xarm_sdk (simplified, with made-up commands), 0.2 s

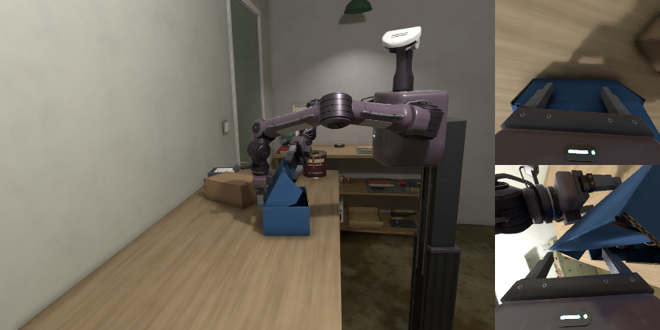R 481 102 216, 37 75 -55, -25 -49 -83, 95. L 599 112 91, -1 -14 -99, -5 -99 14, 94. Base. Camera 545 1281 519, 8 -97 -23, -100 -7 -5
right.set_servo_cartesian([481.0, 102.3, 215.9, -123.6, 0.3, -26.2])
right.set_gripper_position(732)
left.set_servo_cartesian([598.7, 112.3, 91.2, 171.9, 0.1, -3.1])
left.set_gripper_position(730)
base.move(0.0, 0.0, 0.0)

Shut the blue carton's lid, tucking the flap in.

right.set_servo_cartesian([494.1, 106.9, 211.6, -129.2, 0.2, -24.8])
left.set_servo_cartesian([598.5, 112.4, 90.7, 171.8, 0.3, -3.2])
base.move(0.0, -0.1, 0.0)
